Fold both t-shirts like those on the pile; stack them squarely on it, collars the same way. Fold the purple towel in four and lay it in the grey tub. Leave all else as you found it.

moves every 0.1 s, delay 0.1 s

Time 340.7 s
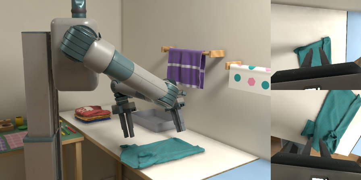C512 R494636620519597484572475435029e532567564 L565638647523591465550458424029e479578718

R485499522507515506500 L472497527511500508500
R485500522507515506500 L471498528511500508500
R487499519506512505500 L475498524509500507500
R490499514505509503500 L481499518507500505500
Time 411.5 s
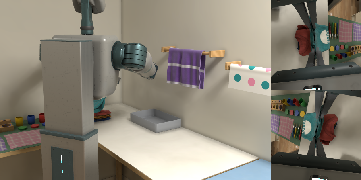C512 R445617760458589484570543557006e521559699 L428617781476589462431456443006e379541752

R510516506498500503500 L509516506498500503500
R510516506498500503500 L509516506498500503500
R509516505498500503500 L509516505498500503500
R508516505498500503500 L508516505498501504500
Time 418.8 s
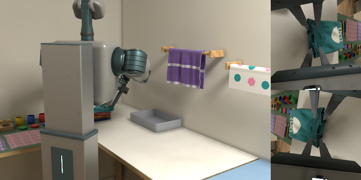C512 R459634770455587481568548556028e510565701 L442634791472587459432452445028e414556749

R510480505506500493500 L509480505506500493500
R508478504506500494500 L507479504506500494500
R505478502505500494500 L505478502505500494500
R503477500504500495500 L503477500504500494500
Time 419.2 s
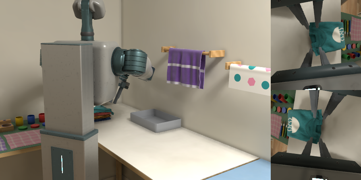C512 R462628773462592487572538558028e517562701 L445628794479592466429462441028e406551752

R501477498504500495500 L501477498504500495500
R499477497503500496500 L499477497503500495500e481485503
R498477496503500496500 L498477496503500496500e482485502
R498478495503500497500 L496477495503500496500
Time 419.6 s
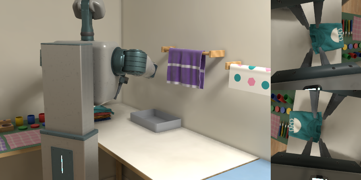C512 R462620773468594491574531560028e520558701 L445620794485594470426469440028e397546753

R496479494503500497500 L495478493503500496500
R495480493503500497500 L494479493503500496500
R494482493e500487503 L494483493
R495487494502500498500e500490502 L495487494501500498500
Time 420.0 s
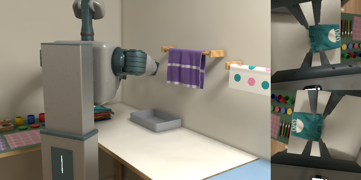C512 R461613771472596495575526561028e523555701 L444613792490596474425475439028e387542754

R498492496 L497492496
R500496497
hold
hold
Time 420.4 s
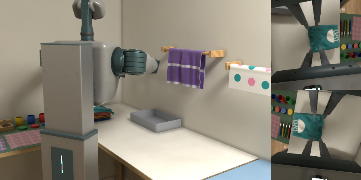C512 R460611771473596496575524561028e524552702 L442611791491596474425476439028e383540753

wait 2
R500499499 L501499499
R500500500
L501499500
L501499499
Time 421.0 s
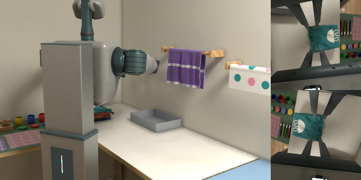C512 R459611771473596496575524561028e524552702 L443611792491596474425476439028e384540753

hold
hold
R502495492501499499500 L497497496502500499500
R505492485501498498500 L494495493504500497503
R508488474502497497500 L489492489507500495500
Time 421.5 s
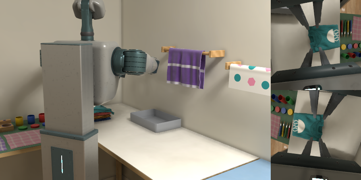C512 R459611771473596496575524561028e524552702 L443611792491596474424477439028e383540753

R509485467503497496500 L486490484509500494505
R510484462504496495500 L483490481511500493500
R510485460504496495500 L482492478511500493500
R511487459503495495500 L481495477510501493500
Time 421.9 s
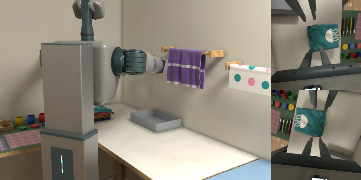C512 R462607761478598499574518565028e534551699 L438608787497599485423488437033e368539751

R511488459502495495500 L481498475509501493503
R510490460501495495500 L481500472509500493500e453502482
R510491460500495494500 L480501468508500492500e451500479
R509493461499495495500e513491495 L480503466508500493500e454502478
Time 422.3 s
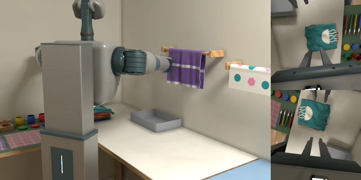C512 R466603747484599502571510570028e544549695 L431608779506600497422503437036e350539746

R508493462499495495500 L480504465507500493503
R508494463499495495500 L481505465507499494500
R508495463499495495500 L482507465507499493500
R509495462499494495500 L482508465507500493500
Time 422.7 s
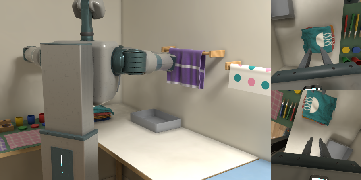C512 R468601734490600501568506573028e549546693 L424609768514599508424516437039e334540737

R510494461499494495500 L482509467507500493503
R511494459499494494500 L483510471508500493500
R512494458499495494500 L486511476508500493500
R513495458500495496500 L488512482507500493500
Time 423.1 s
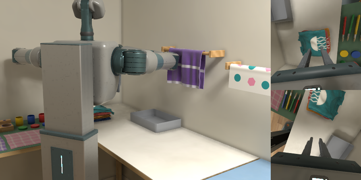C512 R471599721497600500562502578028e552544691 L417612757522596517426528439042e320542727

R514495459500495498500 L490513487506500494500
R516494460500496499500e522483488 L492514490505500494500
R519492461500497500500e523476486 L494515491504500495500e485501483
R524489462501497500500e524474485 L496516492504500495500e486500484
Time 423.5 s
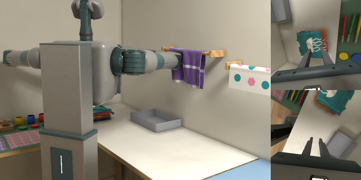C512 R474599707500600499557501582028e557544689 L412618752530592525429539442042e311545718

R502500495500500500500 L505494499500500502500e504500505 B500500500
R503500496
hold
L501499498499500501500
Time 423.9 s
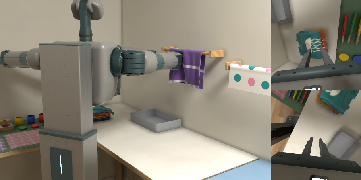C512 R474600704500600498557502582028e557544689 L412618752531591526429540442042e310545717

L500500498
hold
hold
hold
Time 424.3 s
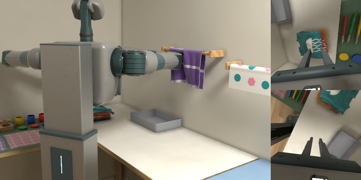C512 R474600705500600498557502582028e557544689 L413618752530592525429539442042e310545717

hold
hold
hold
hold
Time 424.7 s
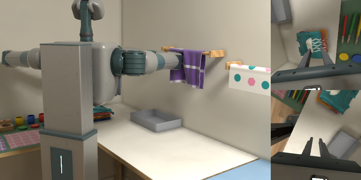C512 R474600705500600498557501582028e557544689 L412618752530592525429539442042e310545717

hold
hold
hold
hold
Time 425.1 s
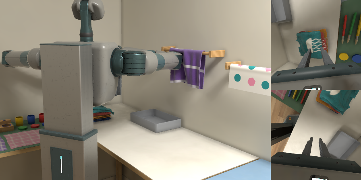C512 R474600705500600498557501582028e557544689 L412618752530592525429539442042e310545717

hold
hold
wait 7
B492505500
B479513500
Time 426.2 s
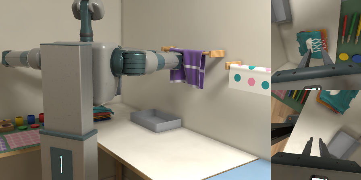C512 R474600705500600498557501582028e557544689 L412618752530592525429539442042e310545717

B466520500
B461524501
B463522501
B475516500
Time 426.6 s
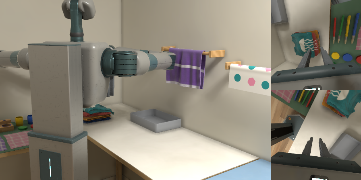C512 R461599695500600499557500582028e546543681 L399618742530592526429539442042e299545709

hold
hold
hold
hold
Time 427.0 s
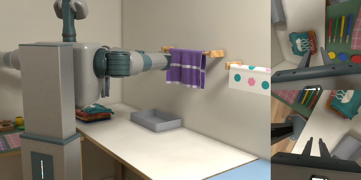C512 R458600693500600499557501582028e540544676 L396618740530592525429539442042e293545706

hold
hold
hold
hold
